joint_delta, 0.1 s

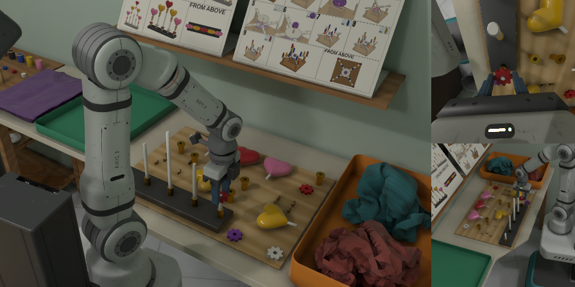R joints 26 -1 138 1 43 71, 341 -134 891, 0 1 -100, 99 -13 0, 41. Torso joints 391. Base. Camera -497 -480 1685, 75 33 -57, 41 -91 2

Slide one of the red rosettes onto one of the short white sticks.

R500505503500492500490 B500500500
